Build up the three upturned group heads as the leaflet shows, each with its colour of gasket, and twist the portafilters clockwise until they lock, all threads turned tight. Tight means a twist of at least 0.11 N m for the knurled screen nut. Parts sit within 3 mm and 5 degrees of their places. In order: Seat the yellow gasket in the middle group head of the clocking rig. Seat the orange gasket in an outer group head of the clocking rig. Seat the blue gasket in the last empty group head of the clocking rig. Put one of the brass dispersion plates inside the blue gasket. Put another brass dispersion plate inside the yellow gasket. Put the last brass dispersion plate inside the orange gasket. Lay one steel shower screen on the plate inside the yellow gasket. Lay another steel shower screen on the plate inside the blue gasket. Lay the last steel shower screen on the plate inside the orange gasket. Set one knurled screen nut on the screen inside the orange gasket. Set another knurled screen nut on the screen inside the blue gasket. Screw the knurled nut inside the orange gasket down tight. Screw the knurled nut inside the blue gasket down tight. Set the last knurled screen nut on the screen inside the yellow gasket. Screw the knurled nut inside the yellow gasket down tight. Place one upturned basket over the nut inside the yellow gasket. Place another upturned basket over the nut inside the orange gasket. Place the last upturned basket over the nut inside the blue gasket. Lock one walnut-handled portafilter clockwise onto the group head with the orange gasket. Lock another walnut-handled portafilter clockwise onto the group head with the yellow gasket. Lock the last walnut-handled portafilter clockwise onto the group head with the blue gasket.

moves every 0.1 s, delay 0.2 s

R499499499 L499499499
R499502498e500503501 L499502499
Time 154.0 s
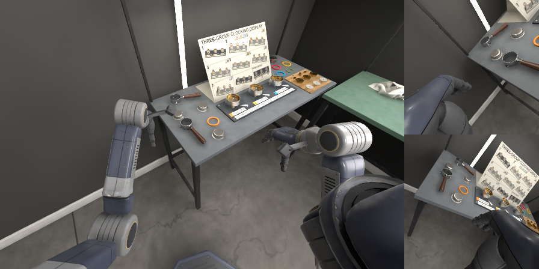C550 R559619330500600500473500596096t515488623i521606624m504606625r487607622l472604602e580626257 L450626359500600500527500404096t515512623i521394624m504394625r487393622l472396602e444619271 E484549

R500509498e500510500 L500509498e500510500
R500517499e500517500 L500517498e500517500
R499522499e498521499 L499522499e500521499
R499522499e498521499 L499522499e500521499
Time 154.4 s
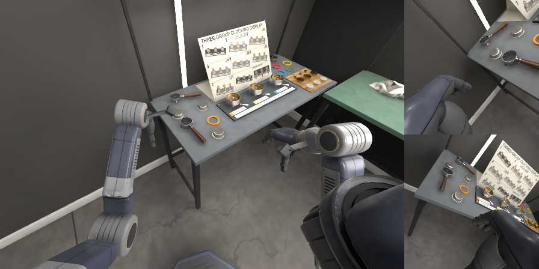C549 R559619330500600500473500596096t515488623i521606624m504606625r487607622l472604602e580626257 L450626359500600500527500404096t515512623i521394624m504394625r487393622l472396602e444620271 E484549

R499517499e503518502 L499517499e500519501
R500509498e505511503 L500509499e500512502
hold
hold
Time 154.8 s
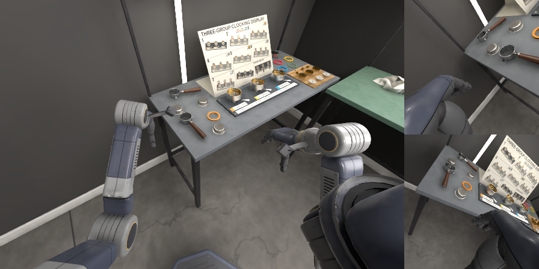C550 R559619330500600500473500596096t515488623i521606624m504606625r487607622l472604602e580626257 L450626359500600500527500404096t515512623i521394624m504394625r487393622l472396602e445619271 E484549

L499499498
hold
R499499499
L498498496
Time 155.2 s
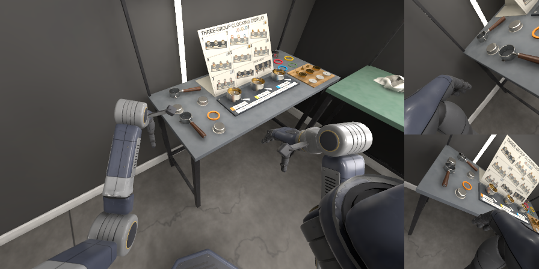C550 R559619330500600500473500596096t515488623i521606624m504606625r487607622l472604602e580626257 L450626359500600500527500404096t515512623i521394624m504394625r487393622l472396602e444619271 E484549

L495494491500499500500
L490492483500498500500
L485494474500497500500
L481497467500497500500
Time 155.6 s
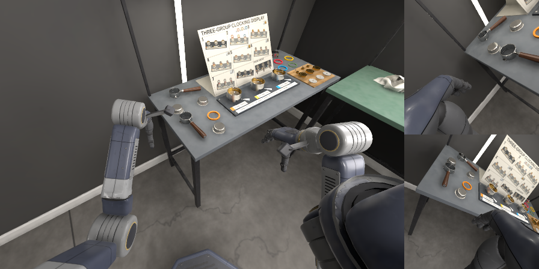C550 R559619330500600500473500596096t515488623i521606624m504606625r487607622l472604602e580626257 L448624355500600500528500404096t515512623i521394624m504394625r487393622l472396602e444620270 E484549

L479499464500496500500
L481501466500496500500
L484503471500497500500
L488505479
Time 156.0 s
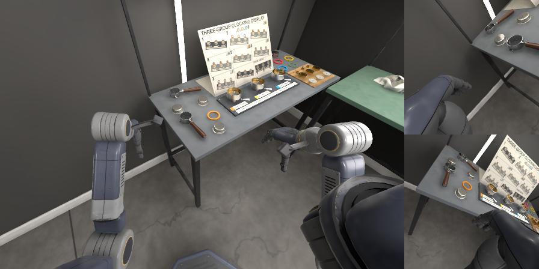C549 R559619330500600500473500596096t515488623i521606624m504606625r487607622l472604602e580626258 L439623341500600501534501406096t515512623i521394624m504394625r487393622l472396602e442626261 E484549

L492506487499499500500
L496505493
L499502497500499500500
hold
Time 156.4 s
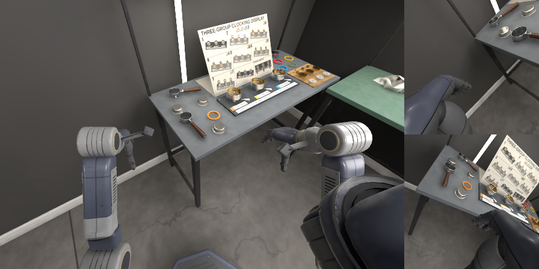C549 R559619330500600500473500596096t515488623i521606624m504606625r487607622l472604602e580626258 L436626335500600500536500407096t515512623i521394624m504394625r487393622l472396602e442629255 E484549

hold
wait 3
L499500498
hold
hold
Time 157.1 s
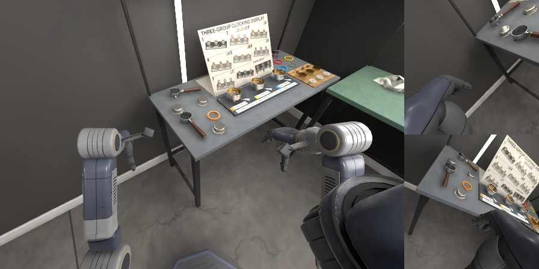C550 R559619330500600500473500596096t515488623i521606624m504606625r487607622l472604602e580626258 L436626335500600500536500407096t515512623i521394624m504394625r487393622l472396602e442629255 E484549

hold
B501499500
B502496501
L500499499 B504492502
B506487503
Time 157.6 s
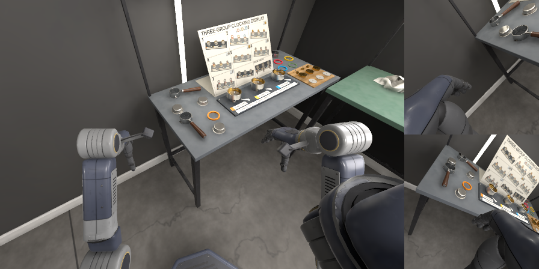C549 R560619330500600500473500596096t515488623i521606624m504606625r487607622l472604602e581626258 L436626335500600500536500407096t515512623i521394624m504394625r487393622l472396602e442629255 E484549

B507483503
B509479504
B511475505
B513471506
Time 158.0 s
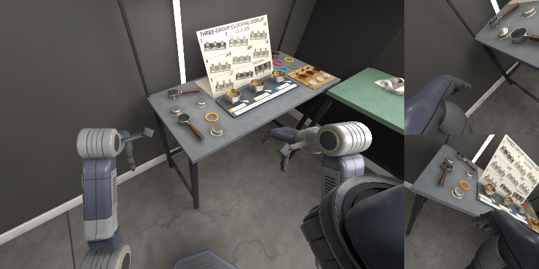C549 R559619330500600500473500596096t515488623i521606624m504606625r487607622l472604602e581626258 L436626335500600500536500407096t515512623i521394624m504394625r487393622l472396602e442629255 E484549

B515467506
B517464507
B518460508
B520457508
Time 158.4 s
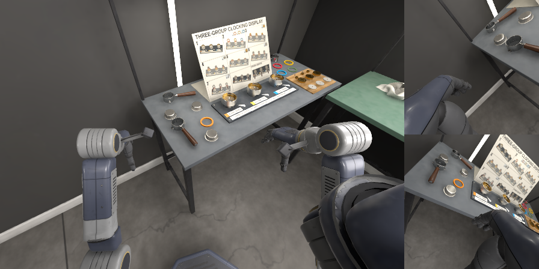C549 R559619330500600500473500596096t515488623i521606624m504606625r487607622l472604602e581626258 L436626335500600500536500407096t515512623i521394624m504394625r487393622l472396602e442629255 E484549

B521454509
B523451510
B524448510
B525446511
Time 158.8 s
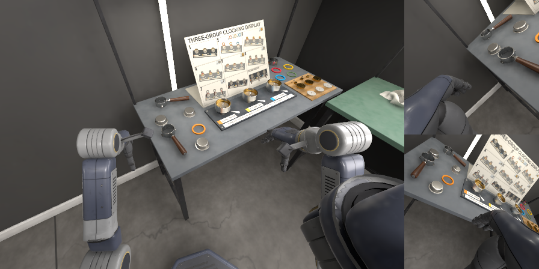C549 R559619330500600500473500596096t515488623i521606624m504606625r487607622l472604602e581626258 L436626335500600500536500407096t515512623i521394624m504394625r487393622l472396602e442629255 E484549

B526444511
B527441512
B528439512
B529438512
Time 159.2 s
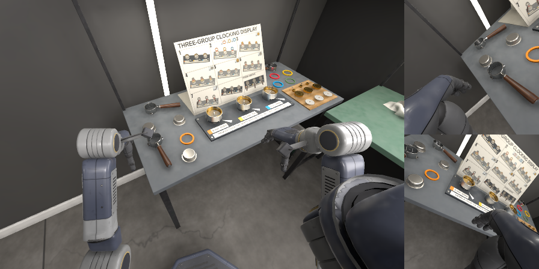C549 R559619330500600500473500596096t515488623i521606624m504606625r487607622l472604602e581626258 L436626335500600500536500407096t515512623i521394624m504394625r487393622l472396602e442629255 E484549

B530436512
B530435513
B531434514
B531434514
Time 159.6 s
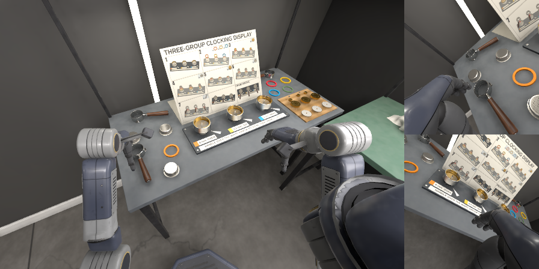C549 R559619330500600500473500596096t515488623i521606624m504606625r487607622l472604602e580626258 L436626335500600500536500407096t515512623i521394624m504394625r487393622l472396602e442629255 E484549

B531433513
B531433513
B531433513
B531434513
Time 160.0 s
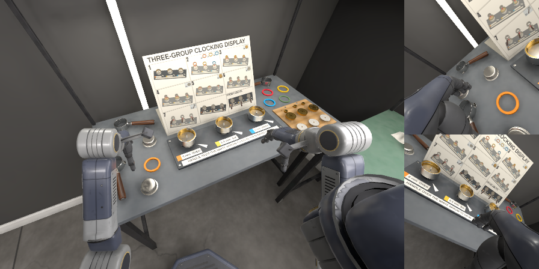C549 R559619330500600500473500596096t515488623i521606624m504606625r487607622l472604602e580626258 L436626335500600500536500407096t515512623i521394624m504394625r487393622l472396602e442629255 E484549

B531434513
B530435513
B529437513
B529438512
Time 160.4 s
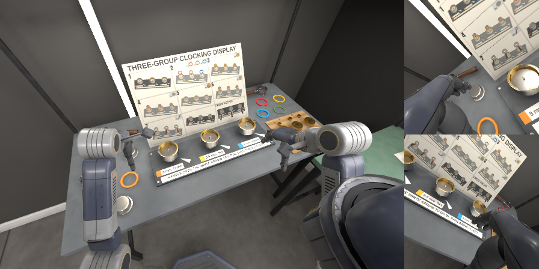C550 R559619330500600500473500596096t515488623i521606624m504606625r487607622l472604602e580626258 L436626335500600500536500407096t515512623i521394624m504394625r487393622l472396602e442629255 E484549

B528439512
B527442512
B526444511
B525446510
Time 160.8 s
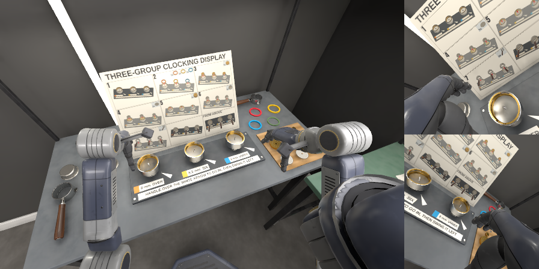C550 R559619330500600500473500596096t515488623i521606624m504606625r487607622l472604602e580626257 L436626335500600500536500407096t515512623i521394624m504394625r487393622l472396602e441629254 E484549

B524449510
B522452510
B521454509
B520457508
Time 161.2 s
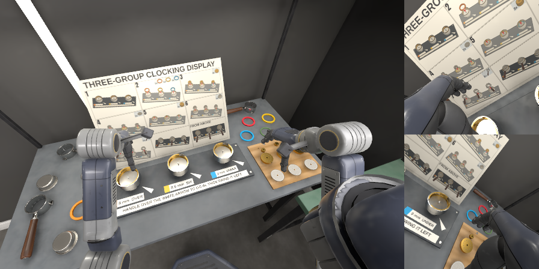C550 R559619330500600500473500596096t515488623i521606624m504606625r487607622l472604602e580626257 L436626334500600500536500407096t515512623i521394624m504394625r487393622l472396602e441629254 E484549

B518461508
B516465507
R498499498 B514468506
B513472506
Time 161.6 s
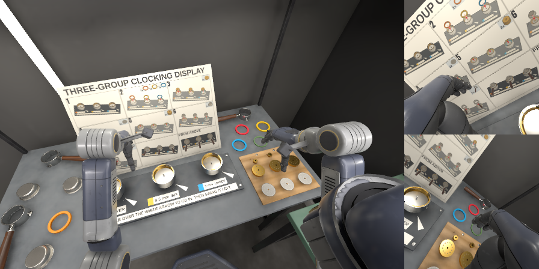C550 R559619330500600500473500596096t515488623i521606624m504606625r487607622l472604602e580626257 L436626334500600500536500407096t515512623i521394624m504394625r487393622l472396602e441629254 E484549

B511476505
B509480504
B507483503
B506487503
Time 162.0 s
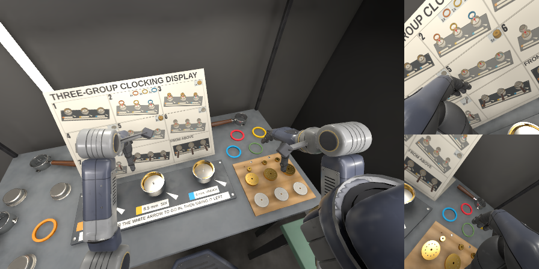C550 R559619330500600500473500596096t515488623i521606624m504606625r487607622l472604602e580626257 L436626334500600500536500407096t515512623i521394624m504394625r487393622l472396602e441629254 E484549

B504492502
hold
hold
hold
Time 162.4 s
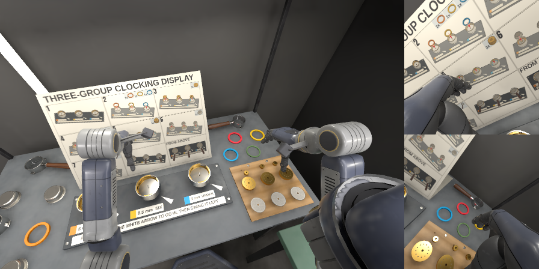C550 R559619330500600500473500596096t515488623i521606624m504606625r487607622l472604602e579626257 L435626334500600500536500407096t515512623i521394624m504394625r487393622l472396602e441629254 E484549

hold
hold
hold
E512503
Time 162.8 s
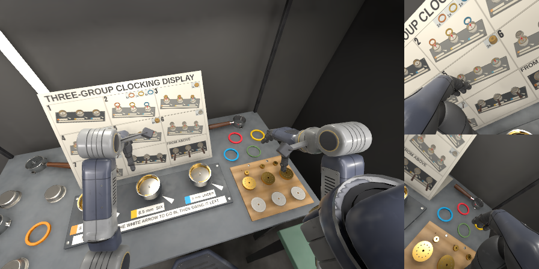C549 R559619330500600500473500596096t515488623i521606624m504606625r487607622l472604602e580626258 L436626335500600500536500407096t515512623i521394624m504394625r487393622l472396602e442629255 E484549

E534508
E557514
E562515
E546511
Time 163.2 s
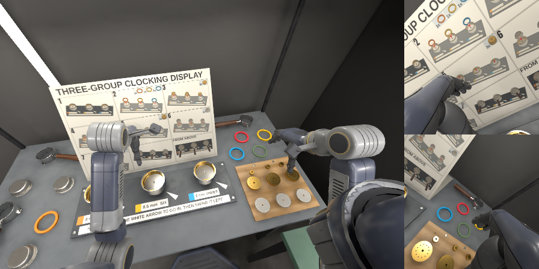C551 R571618323500600500484500599096t515488623i521606624m504606625r487607622l472604602e583625248 L449625342500600500525500403096t515512623i521394624m504394625r487393622l472396602e445628262 E491551

hold
hold
hold
hold
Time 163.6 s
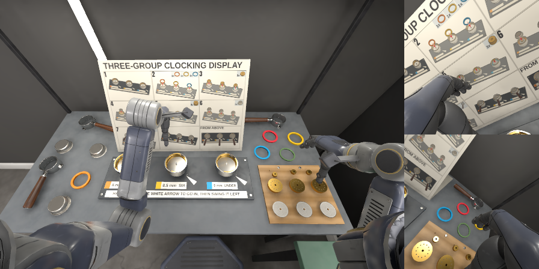C553 R584618311500600500500500600096t515488623i521606624m504606625r487607622l472604602e585625235 L467624349500600500510500400096t515512623i521394624m504394625r487393622l472396602e451627270 E500553

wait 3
Ri499500500m500495500r500499500
Ri497500500m500471496r500482501l500495503
Ri495500500m501446477r501452490l503467506
Ri495500500m502447460r502437461l507440489
Rm502468455r502455449l507442460
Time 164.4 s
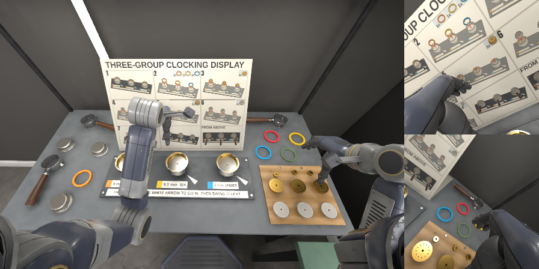C553 R585618311500600500500500600094t515488623i519606624m504588624r487596623l472601604e585625235 L467624349500600500509500400096t515512623i521394624m504394625r487393622l472396602e451627270 E500553

Rm501489470r502481459l502469454
Rr501497482l501494468
Rr500500496l501501491
Rr500500495l501500496
